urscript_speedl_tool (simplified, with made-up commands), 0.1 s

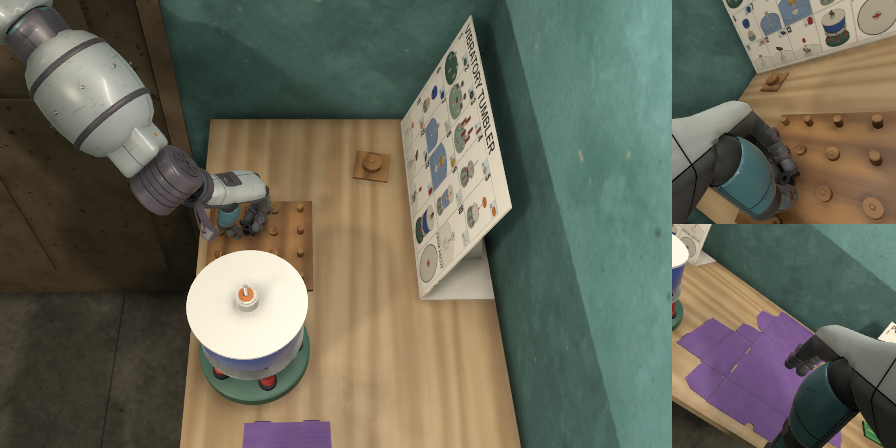R -202 891 94, 0 100 -1, 100 0 8, 119, tips 21 -14 152, 30 130 154, 6 130 154. L -131 1066 701, -1 100 1, -72 0 -69, 15, tips 21 -40 153, 34 -75 155, 9 -76 154. Base. Camera 1098, 3 83 55, 100 -3 0

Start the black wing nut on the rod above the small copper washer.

right: speedl(in_tool([0.000, 0.000, 0.000, 0.00, 0.00, 0.00]), a=5)
right: rq_move(0)
right: set_thumb([0.000, 0.000, 0.000])
right: set_index([0.000, 0.000, 0.000])
right: set_middle([0.000, 0.000, 0.000])
left: speedl(in_tool([0.000, 0.000, 0.000, 0.00, 0.00, 0.00]), a=5)
left: rq_move(239)
left: set_thumb([0.001, -0.025, 0.000])
left: set_index([0.000, 0.021, 0.000])
left: set_middle([0.000, 0.024, 0.000])
set_base([0.000, 0.000, 0.00])
